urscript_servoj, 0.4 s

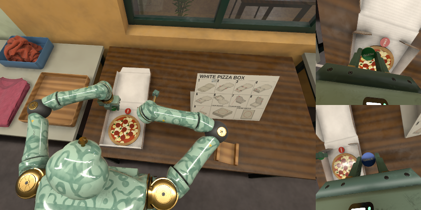R joints 105 45 -72 131 -145 127 37, 464 -167 207, 40 0 -92, 0 -100 1, 38. L joints 105 24 -92 96 126 -108 -73, 516 78 105, 0 0 -100, 1 -100 0, 38. Torso joints 229. Base. Camera 131 -238 997, 43 6 -90, 7 -100 -3
servoj([1.8249, 0.7916, -1.2583, 2.2839, -2.5387, 2.2138, 0.6431]) # right
rq_move(166) # right
servoj([1.8318, 0.4155, -1.6008, 1.6675, 2.2056, -1.8847, -1.2750]) # left
rq_move(166) # left
set_torso([0.229])
set_base([0.000, 0.000, 0.0000])

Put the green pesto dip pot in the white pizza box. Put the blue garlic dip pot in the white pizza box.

servoj([1.8238, 0.7944, -1.2570, 2.2852, -2.5377, 2.2127, 0.6425]) # right
rq_move(171) # right
servoj([1.8326, 0.4130, -1.6014, 1.6660, 2.2063, -1.8853, -1.2737]) # left
rq_move(171) # left
set_base([0.003, 0.019, -0.0089])
